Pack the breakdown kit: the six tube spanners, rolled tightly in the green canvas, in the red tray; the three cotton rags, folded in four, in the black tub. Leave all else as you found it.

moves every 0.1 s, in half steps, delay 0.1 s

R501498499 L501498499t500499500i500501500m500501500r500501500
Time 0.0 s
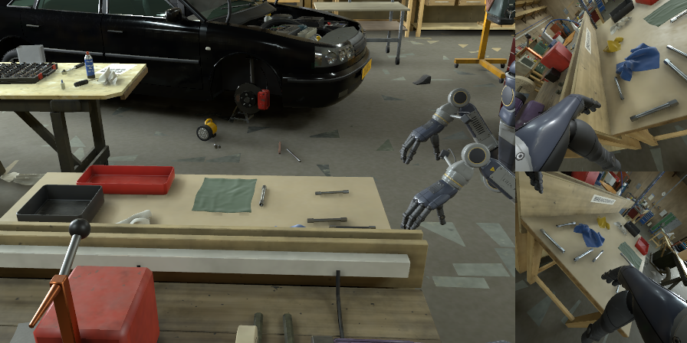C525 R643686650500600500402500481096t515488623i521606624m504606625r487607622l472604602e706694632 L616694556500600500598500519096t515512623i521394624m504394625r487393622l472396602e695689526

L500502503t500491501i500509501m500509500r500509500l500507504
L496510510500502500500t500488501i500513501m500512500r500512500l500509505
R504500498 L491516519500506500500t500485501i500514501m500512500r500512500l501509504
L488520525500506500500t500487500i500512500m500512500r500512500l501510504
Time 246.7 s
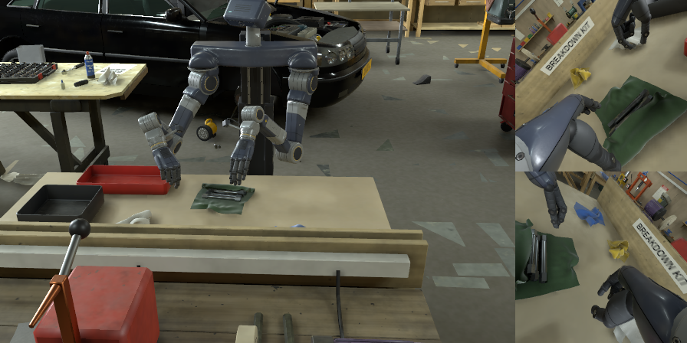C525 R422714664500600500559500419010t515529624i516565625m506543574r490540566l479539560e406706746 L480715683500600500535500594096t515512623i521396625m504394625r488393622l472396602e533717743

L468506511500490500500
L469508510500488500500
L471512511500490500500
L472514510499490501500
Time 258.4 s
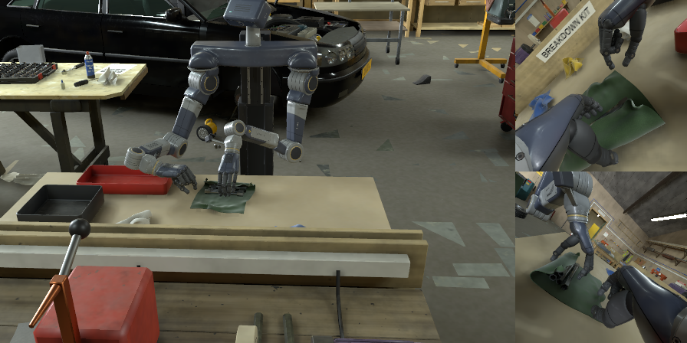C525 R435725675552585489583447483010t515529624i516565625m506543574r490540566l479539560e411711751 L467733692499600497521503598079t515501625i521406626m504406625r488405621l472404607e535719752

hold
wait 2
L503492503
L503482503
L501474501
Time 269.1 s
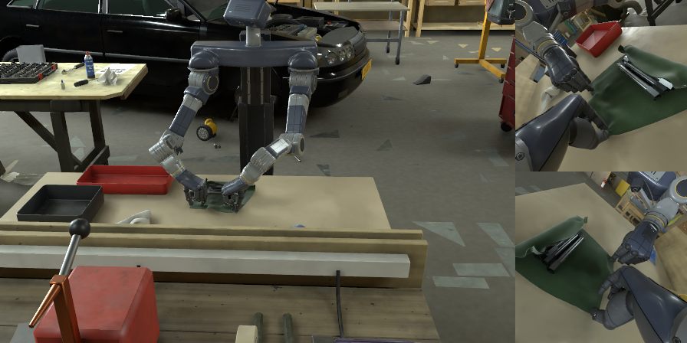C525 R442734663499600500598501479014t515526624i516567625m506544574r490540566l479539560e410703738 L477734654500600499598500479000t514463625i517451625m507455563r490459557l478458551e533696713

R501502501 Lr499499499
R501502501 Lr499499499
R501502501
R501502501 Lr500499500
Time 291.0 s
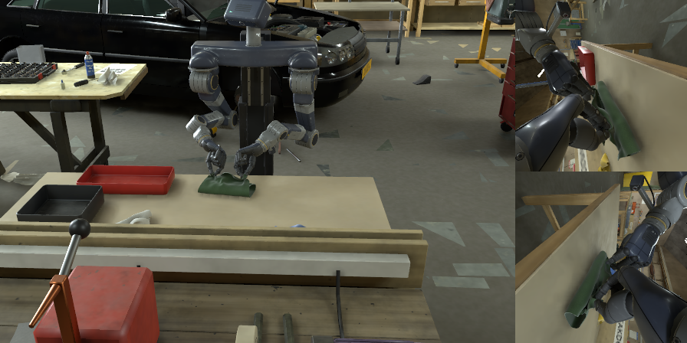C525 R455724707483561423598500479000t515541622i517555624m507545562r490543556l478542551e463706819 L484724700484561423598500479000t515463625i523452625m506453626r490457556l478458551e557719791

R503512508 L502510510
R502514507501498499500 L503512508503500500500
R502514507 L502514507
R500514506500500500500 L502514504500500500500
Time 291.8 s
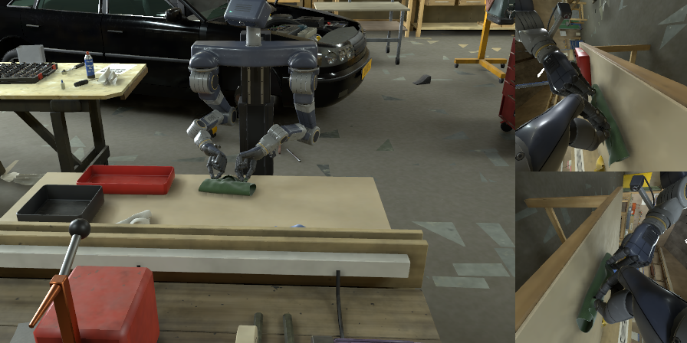C525 R456729709484562423598500479000t515541622i517555624m507545562r490543556l478542551e462703822 L485729703484562423598500479000t515463625i523452625m506453626r490457556l478458551e558717795

L500504500
hold
hold
hold
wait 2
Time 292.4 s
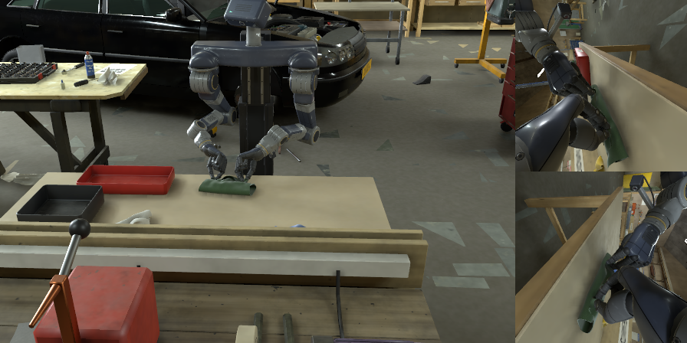C525 R456729709484562423598500479000t515541622i517555624m507545562r490543556l478542551e462703822 L485730703484562423598500479000t515463625i523452625m506453626r490457556l478458551e558717796

hold
hold
hold
hold
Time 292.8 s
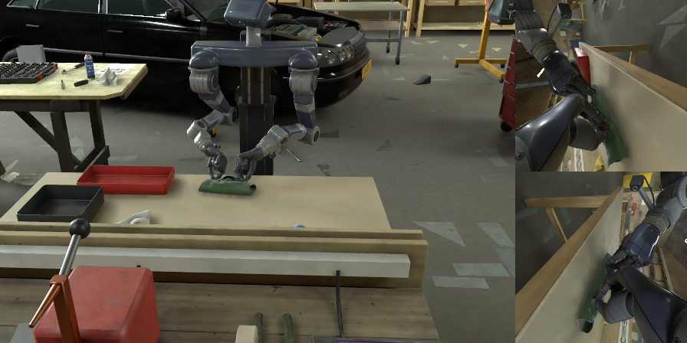C525 R456729709484562423598500479000t515541622i517555624m507545562r490543556l478542551e462703822 L485730703484562423598500479000t515463625i523452625m506453626r490457556l478458551e558717796

hold
hold
hold
hold
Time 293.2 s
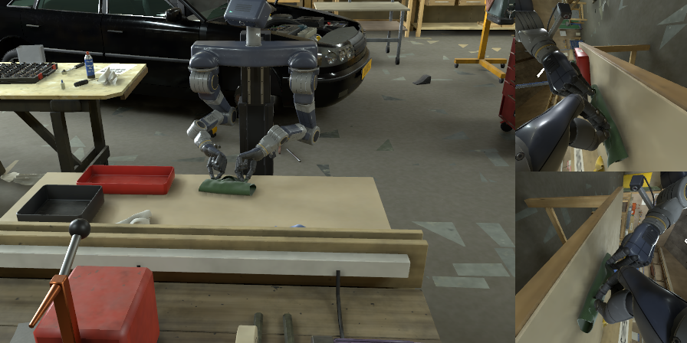C525 R456729709484562423598500479000t515541622i517555624m507545562r490543556l478542551e462703822 L485730703484562423598500479000t515463625i523452625m506453626r490457556l478458551e558717796

Rt503518492i503482492m500500501r500500501l500500501 Lt503474489i497511495m499510493r499500501l500500501
Rt501505498i500494498m500498504r500498503 Lt501489495i500499499m500498497r500501502l500500503
Rt501491501i499508501m500498507r500499505l501497505 Lt500504499i501487500m501485499r500502506l501502506
Rt501487502i499511502m500499510r500498507l501498504 Lt500510500i501484501m500483500r500502509l501502506
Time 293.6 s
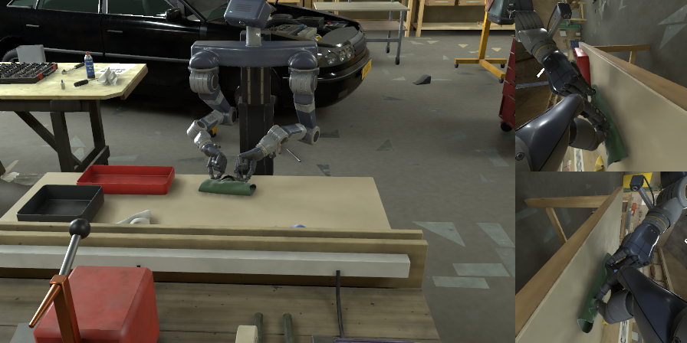C525 R456730709484562423598500479000t514539622i516555624m507543566r490542559l478541553e462703822 L485730703484562423598500479000t516461623i524447625m506447624r490458559l478459554e558717796

Rt501486502i499513502r500499506l500499503 Lt499513501i500485500m500484501
Rt500492501i499508501m499501504r500499504l500500502 Lt500508501i500493500m500493501l500501503
Rt500498500i499505500 Lt500502501i500499500m500499501
Rr500500501l500500502 Li500501500
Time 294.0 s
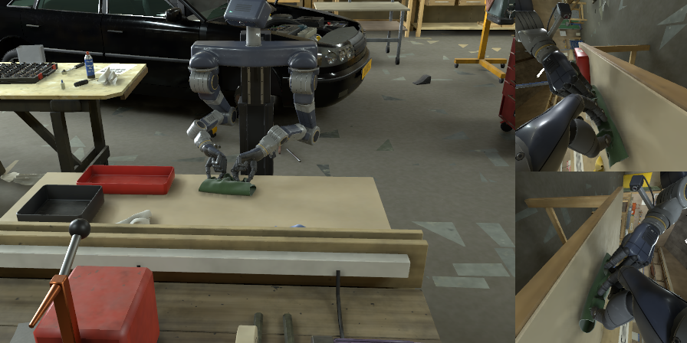C525 R456730709484562423598500479013t515527624i515567625m506543574r490540565l478539557e462703822 L485730703484562423598500479023t515472624i524434625m506434625r490460566l478461559e558717795

Rr500500501 Lt500499500m500501500
Rt500502500i500501500l501500502
R500500503t501507499i501494499m500500499r500500499l501500501 L501500501
R502502507t501514497i502487497m500500497r500500497l501500498 L502502504
R503504508t501517495i502483495 L502502510
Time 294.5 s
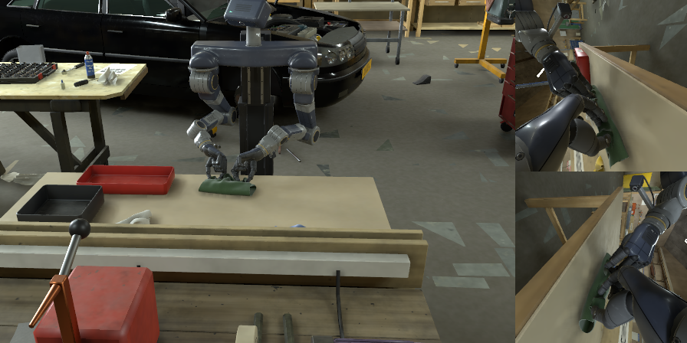C525 R456730709484562423598500479008t516531624i516565625m506544573r490540565l479539559e462702823 L485730703484562423598500479021t515471624i524435625m506435625r490460566l478461560e558717796

R503504511t500511497i501489497m500500497r500500497 L502502513501500499500
R503502514503500500500t500502500i500499500m500500497r500500497l500500498 L503502514504500498500
R503500514504500498500t500499501i500501501m500500497l500500498 L503502514
R503498514504500498500t500498501i500502501m500500497r500500497l500501498 L503500514504500498500
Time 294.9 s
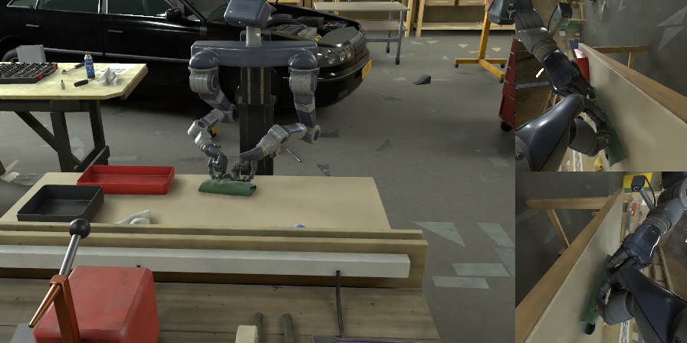C525 R456730712484563424598500479000t516540622i517556623m506544569r490540561l479540555e463700825 L485730705484563424598500479021t515471624i524435625m506435625r490460566l478461560e559716798

R503498514506500500500t499497501i499503501m500500497l500501498 L502498513506500500500
R502500513506500500500i499503501r500501499l500501499 L503498511506500500500
R502500510t500497501i499503501m500500501l500500501 L503500511504500498500
R502500510503500500500t500490502i499508502m500500508r500500506l500499506 L502500510
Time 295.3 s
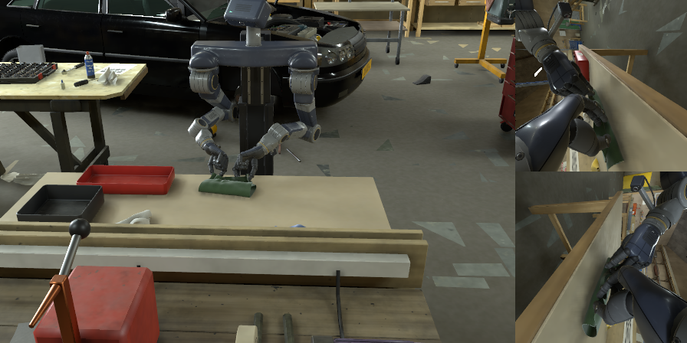C525 R457730715484566426598500479000t515537623i516559624m506544566r490541559l479541553e464698826 L486730708484566426598500479021t515471624i524435625m506435625r490460566l478461560e559715799

R502500507503500500500 L502500507503500500500
R502498504m500500505l500499504 L502498504
Rm500500502r500500502
R500500500
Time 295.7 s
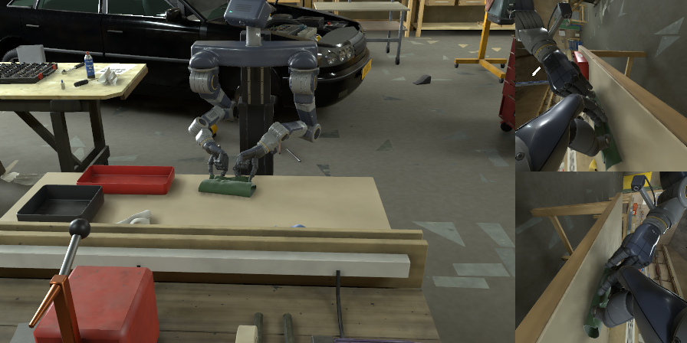C525 R457730716484567427598500479012t515528625i515566626m506543574r490540565l478539559e464698827 L486730709485567427598500479021t515471624i524435625m506435625r490460566l478461560e560715800

hold
hold
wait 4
R500496506504500498500 L502496507504500498500
R502490513508500497500 L502490513507500498500
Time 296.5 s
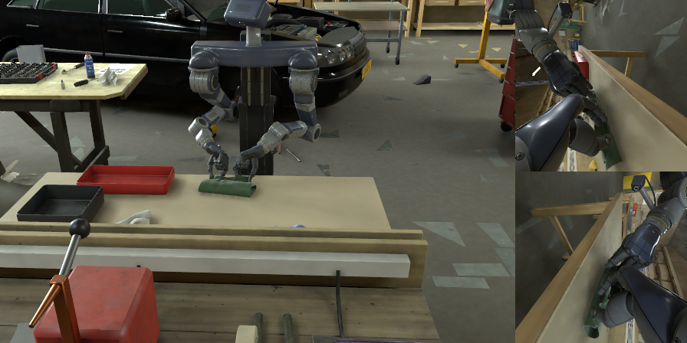C525 R457730716485568428598500479012t515527625i515567626m506543574r490540566l478539559e464698827 L487730710485568428598500479021t515471624i524435625m506435625r490460566l478461560e559715799

R502484513514500497500 L501484514513500498500
R503478511517500496500 L500478511517500496500
R502474504521500495500 L499474504521500495500
R499472499524500495500 L499472499524500495500
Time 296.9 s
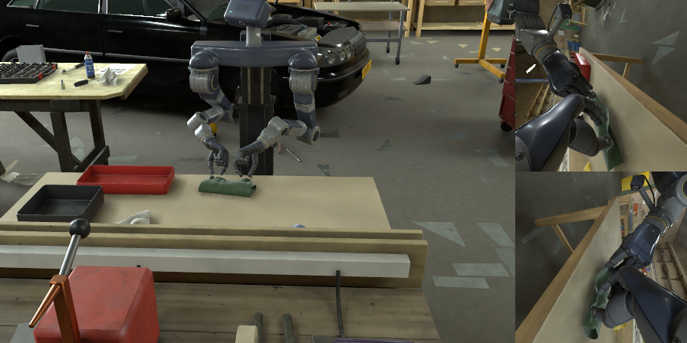C525 R458726719487576437598499479012t515527625i515567626m506543574r490540566l478539559e462703823 L487726712487576437598500479021t515471624i524435625m506435625r490460566l478461560e557718793

R498472493527500495500 L498472493524500495500
R498474490527500495500 L498474490524500495500
R497476486522500496500 L498478485524500495500
R496480483520500496500 L496480483521500495500
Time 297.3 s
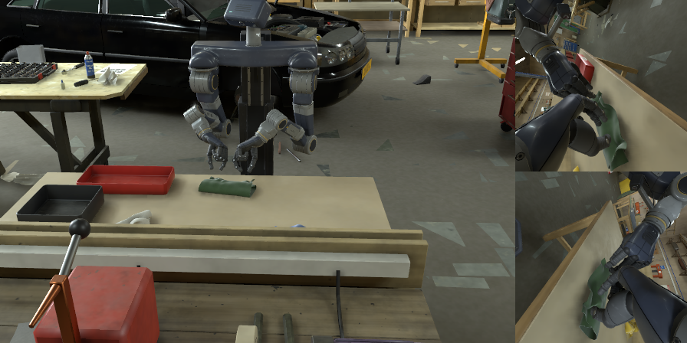C525 R457721717490587452598500479012t515527625i515567626m506543574r490540566l478539559e454716804 L486721711490587451598500479021t515471624i524435625m506435625r490460566l478461560e552722774

R497484486514500497500 L498484487514500497500
R497488492510500498500 L500488492510500498500
L500494497
R501498501
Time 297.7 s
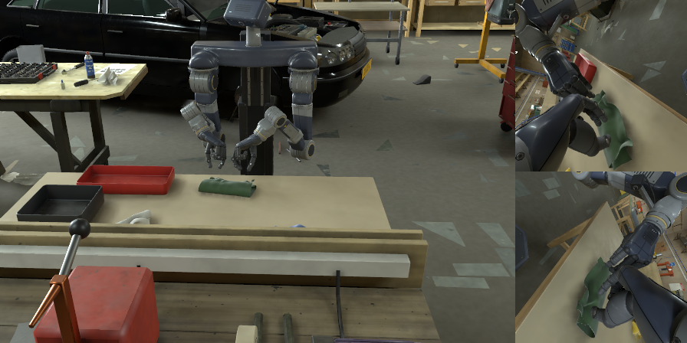C525 R456718715491591459598500479012t515527625i515567626m506543574r490540566l478539559e450720792 L486718708491591459598500479021t515471624i524435625m506435625r490460566l478461560e549722764

hold
hold
hold
Rt500496501i500506501m500500504r500500501
Rt499484502i500518502m499502519r499498514l501498505
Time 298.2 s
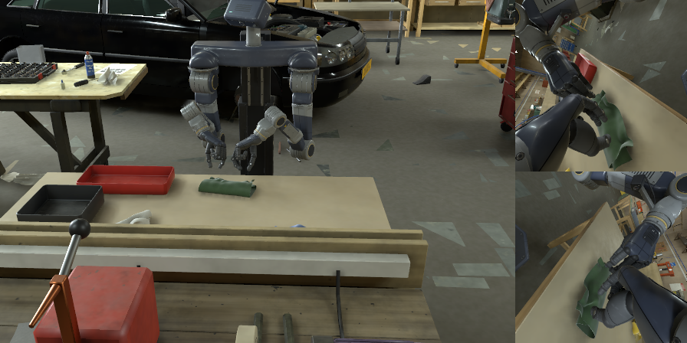C525 R457718715491591459598500479014t515527625i515568626m506543575r490540566l478539559e449720792 L486718708491591459598500479021t515471624i524435625m506435625r490460566l478461560e549722764

Rt500472500i501529500m498522541r498510539l501501526
Rt500468497i503527498m497555544r496544552l497524546
Rt501475496i502520496m499552528r498561539l492560537
Ri505511497m500535508r499549515l492561515
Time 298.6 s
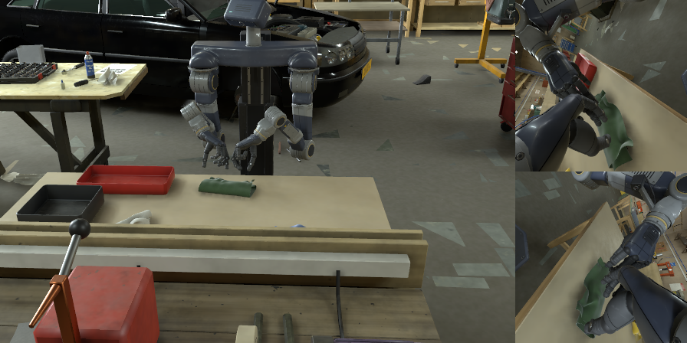C525 R457718715491591459598500479087t515493624i518601625m503589625r487578622l475564607e449720792 L486718708491591459598500479021t515471624i524435625m506435625r490460566l478461560e549722764

Rm501515500r501525501l496536498
Rm500513499r500512498l500512495
Rm500513498l501506497
R504498501501502499500t500511502i500490502m500498500r500496499l501499501 L501498501500498500500m500498500
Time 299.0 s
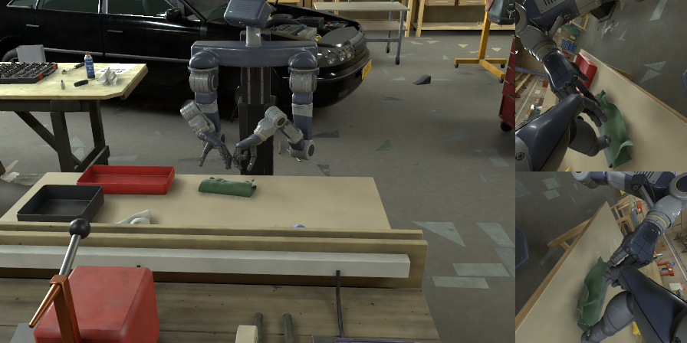C525 R456719715491591459598500479096t515487623i521606624m504604626r487606622l472602603e450720792 L486718708491591459598500479020t515471624i524435625m506437625r490460566l478461560e549722764

R508494497504510498500m500497500r500490500l500495503 L510494498503496500500m500497501
R510490493507518498500t499506502i500495502m500501500r500494500 L518490495504496498500m500496501
R509488490508526497500t500511502i500494501m500499500r500496500 L525486493506494497500
R512488487510530495500t500502500i500498500m500497500 L531486493507494498500m500500499
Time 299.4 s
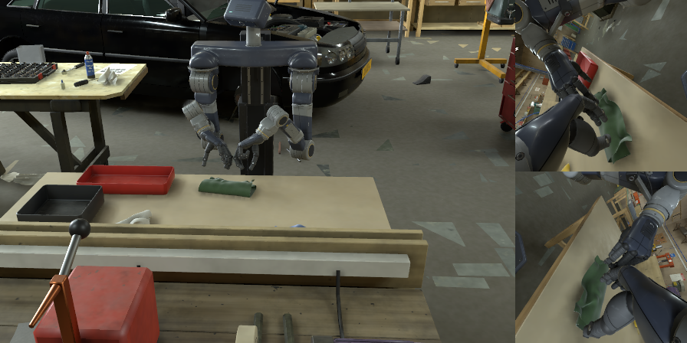C525 R458717713488593465594500467087t515498626i521597626m504603626r488597622l472597606e448721790 L490717707493592461598500482022t515471624i524435625m506433626r490460566l478461560e549722762

R511488485511532497500t500500499m500496499 L532486492508494500500m500501500
R509488487511532497500m500496499 L532484492508494500500m500501500
R509488487511532497500i500502500m500501500 L534484490507492498500
R512488487511532497500t500510501i500495501m500498501 L532484489507492498500
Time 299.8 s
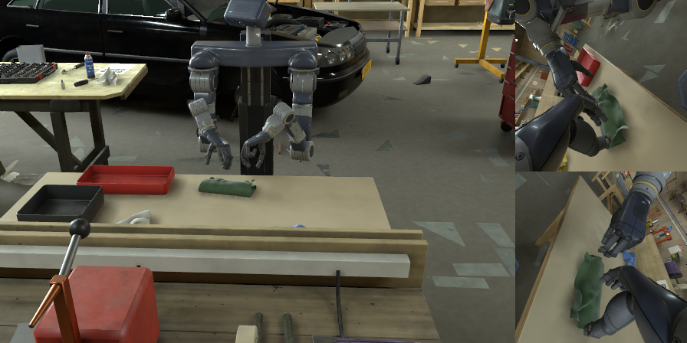C525 R460715710483596477583501445084t515498625i521596626m504598625r488596622l472597606e444722782 L497713705495594466599501487021t515471624i524435625m506434625r490460566l478461560e548722758

R511488485511532497500t500500499i500500499m500498501 L531484490507494498500
R511492485511532497500t500504501i500499500m500498500 L532486492507494498500
R511494485510532495500t500495499i500503499m500498499 L532486492507494498500
R509496487510532495500 L532486489508492500500
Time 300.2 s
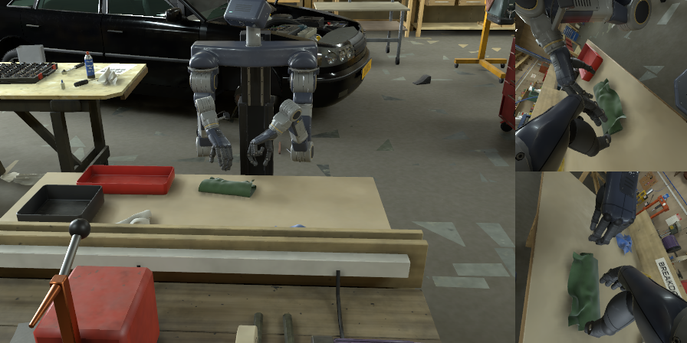C525 R462713707482598490568505426078t515502625i521594626m504596626r488596622l472597606e442722773 L504710703497596471600500492021t515471624i524435625m506434625r490460566l478461560e548721753

R509496487510532495500 L532488489508492500500
R509498487510532495500 L531488490507492498500
R508500486507532495500 L532488489507490498500e523492475
R508502488505532494500 L532488489507490501500e540492477
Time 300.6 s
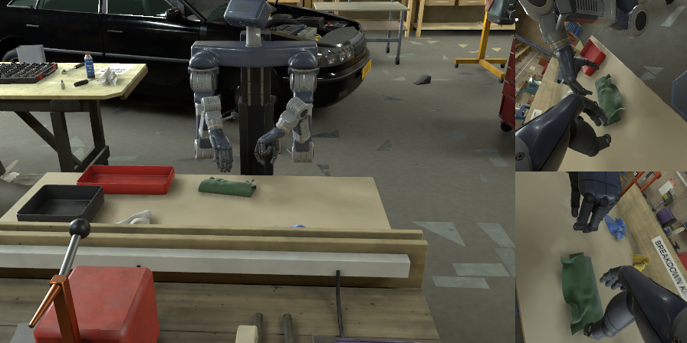C525 R464713704484599501548508413082t515499624i521595625m504595625r488596622l472597606e441722766 L511708700499597477600500499021t515471624i524435625m506434625r490460566l478461560e551720748

R508502488505532494500 L534490490507490501500e542492481
R509504487507534495500 L532492492506490500500e538492483
R508504486507534495500 L532490489506490500500e538490483
R507506487505532494500 L532490489507490501500e536488484
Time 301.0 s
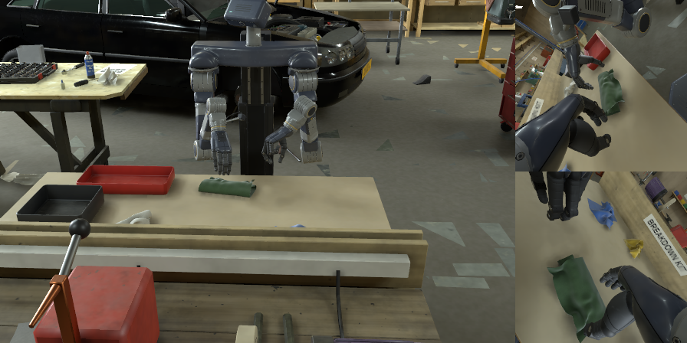C525 R466714701489599509524512404082t515499624i521595625m504595625r488596622l472597606e442721761 L518706698500598482600501506021t515471624i524435625m506434625r490460566l478461560e559718744

R507506487505532494500 L532490489507490501500e535488486
R508508488508532494500 L531492490506490500500e533488487
R508508488508532494500 L532492489506490500500e532488489
R507506487505532494500 L531490490507490501500e529486489
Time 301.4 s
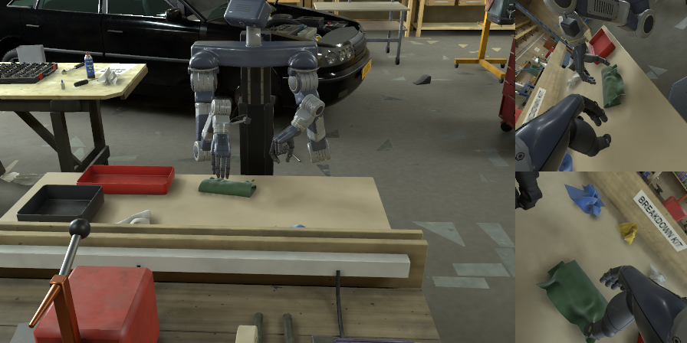C525 R468716698497599517501517401082t515499624i521595625m504595625r488596622l472597606e443720757 L525704695501599487599501514021t515471624i524435625m506434625r490460566l478461560e567715742

R505504488504526496500e534498499 L527492492506492500500e525488491
R504504493503522497500e554500509 L520494494504494498500e521490492
R506506497504518498500e547500511 L515494495503496500500e517492494
R503504497503514497500e531498504 L514494497503496500500e514494497
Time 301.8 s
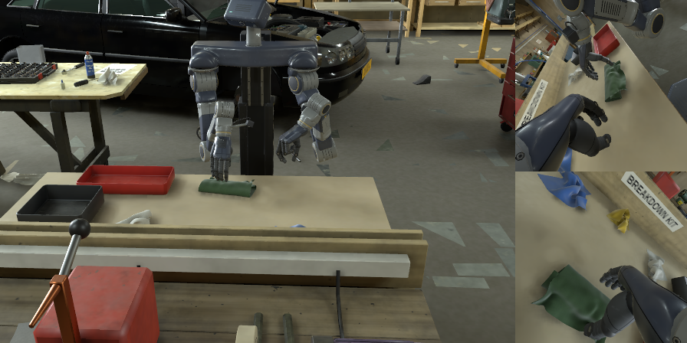C525 R469717696503598520484520403082t515499624i521596625m504595625r488596622l472597606e452720757 L530703693502600491598500519021t515471624i524435625m506434625r490460566l478461560e571713740

R500502497501508499500 L507496498
L503498500500498500500
hold
hold
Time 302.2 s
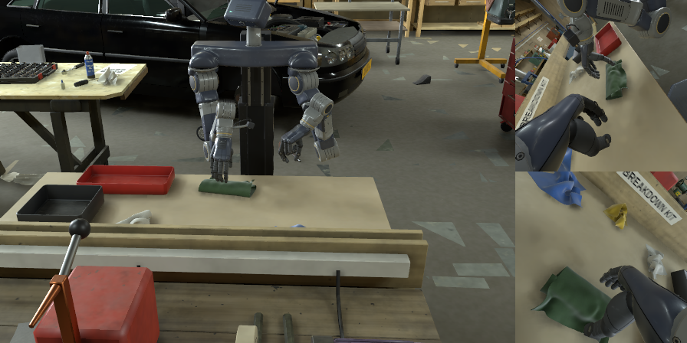C525 R470717696504598520480521404082t515499624i521596625m504595625r488596622l472597606e454720758 L532702693502600491598500521021t515471624i524435625m506434625r490460566l478461560e572713740

hold
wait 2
R499498504e509500502
hold
hold
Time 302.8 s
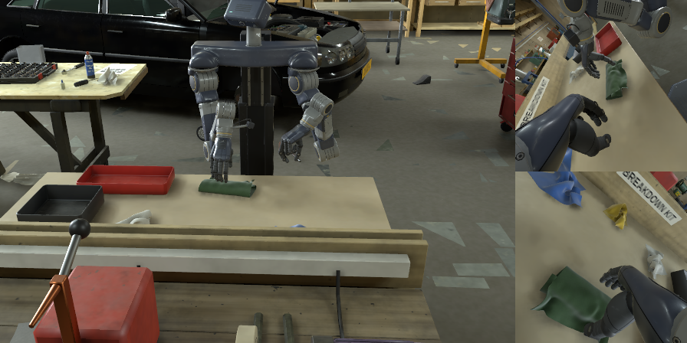C525 R469717696504598520480521404082t515499624i521596625m504595625r488596622l472597606e455720758 L532703693502600491598500521021t515471624i524435625m506434625r490460566l478461560e572713740

R499500501
R497508500
R499518499
R497526497500502500500
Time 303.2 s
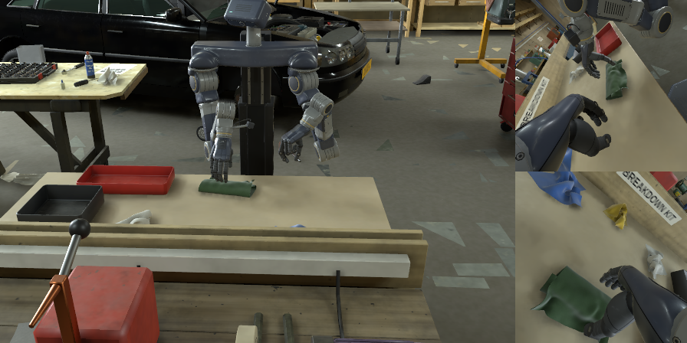C525 R469719696504598520480521404082t515499624i521596625m504595625r488596622l472597606e454720759 L532702693502600491598500521021t515471624i524435625m506434625r490460566l478461560e572713740

R497530497
R497532497
R497534497
R499532499
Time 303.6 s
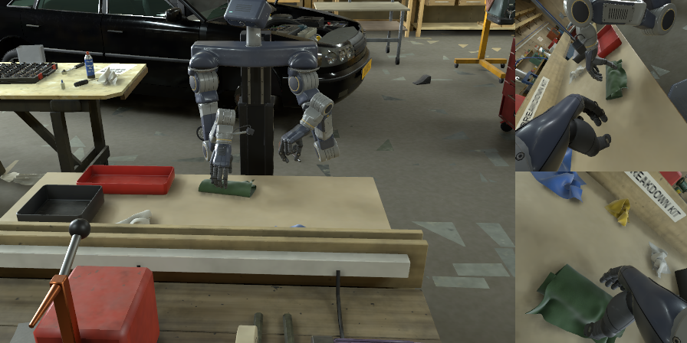C525 R469725695504598520480521404082t515499624i521596625m504595625r488596622l472597606e451721764 L532702693502600491598500521021t515471624i524435625m506434625r490460566l478461560e572713740

R499528501
R499520501
R499514501
hold
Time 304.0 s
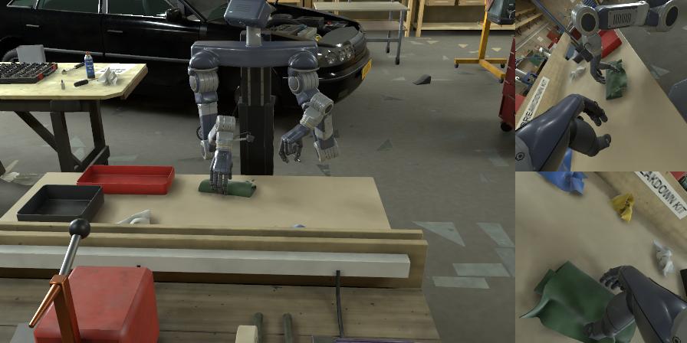C525 R469731694504598520480521404082t515499624i521596625m504595625r488596622l472597606e449722767 L532702693502600491598500521021t515471624i524435625m506434625r490460566l478461560e572713740

hold
hold
Rt500503500i500498500m500498500r500499500l500499501
Rt500511500i500489500m500489500r500490500l501491503
Rt500513500i500487500m500488500r500488500l501490503
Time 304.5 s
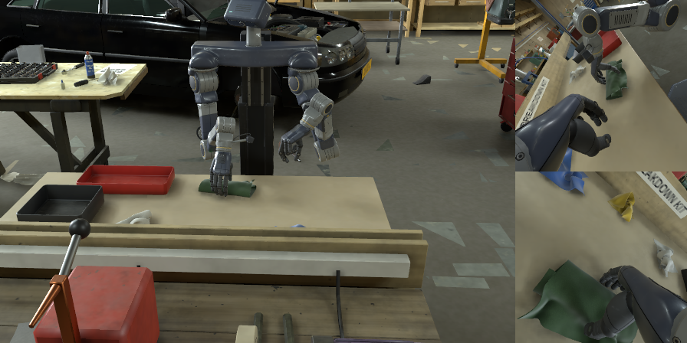C525 R469732694504598520480521404074t515502624i521592625m504591625r488593622l472594607e449722767 L532702693502600491598500521021t515471624i524435625m506434625r490460566l478461560e572713740

Rt500513500i500488500m500488500r500488500l500490502
R500500503t500503500i500499500m500499500r500495500
Rt500510500i500496500m500499500r500497500l500497500
Rt501518499i499493500m500497500
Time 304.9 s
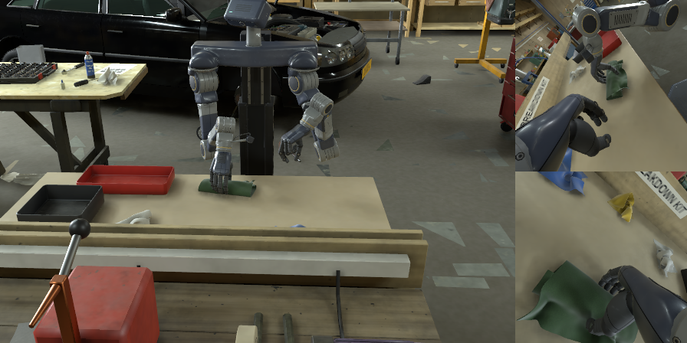C525 R469731694504598520480521404064t515507624i521586625m504586625r488583622l472584609e449722767 L532702693502600491598500521021t515471624i524435625m506434625r490460566l478461560e572713740

Rt501520499i499490500m500495500l500499500
Rr500497500 L499500501
Rt501519498m500495499l500499500
Rt501519498
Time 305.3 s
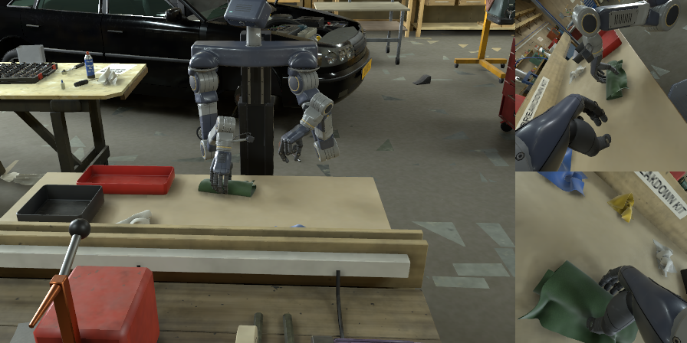C525 R469731694504598520480520404061t515509624i521585625m504585625r487582622l472582609e449722767 L532703693502600491598500521021t515471624i524435625m506434625r490460566l478461560e572713740

hold
Rt501520498i500490500m500495500r500497500l500499500
hold
Ri500490499
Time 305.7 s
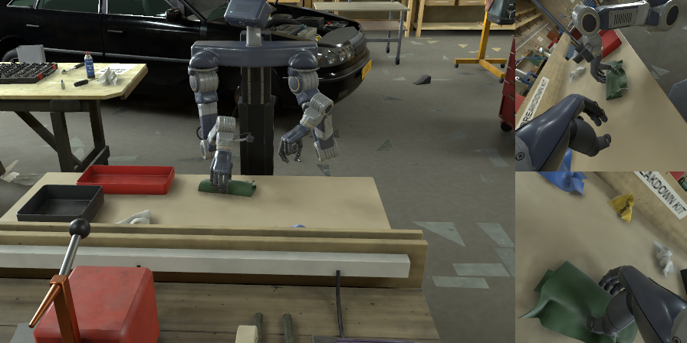C525 R469731694504598520480520404060t515509624i521585626m504584625r487581622l472581609e449722767 L532703693502600491598500521021t515471624i524435625m506434625r490460566l478461560e572713740

hold
hold
Ri500490500
Rl500499500
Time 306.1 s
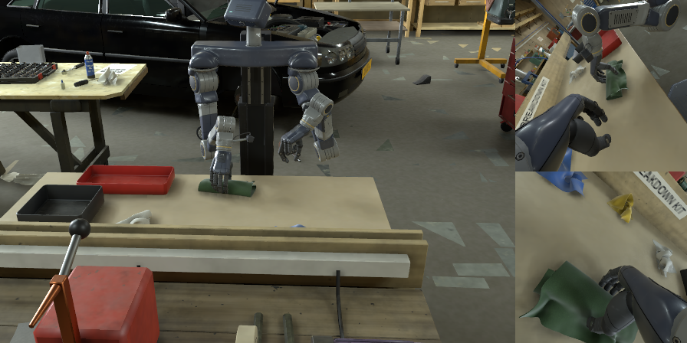C525 R469731694504598520480520404060t515509624i521584625m504584625r487581622l472581609e449722767 L532703693502600491598500521021t515471624i524435625m506434625r490460566l478461560e572713740

hold
Rt501519498i500489499m501495499r500497500l500499500
hold
hold
